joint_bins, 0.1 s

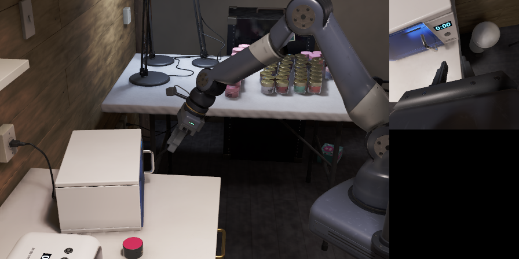R joints -22 45 80 31 32 -56, 585 274 108, 30 41 -86, 81 -59 0, 35. Torso joints 446. Camera -453 1071 764, 69 -59 -42, -65 -76 1

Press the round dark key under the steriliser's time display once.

130 120 132 127 133 127 173 128
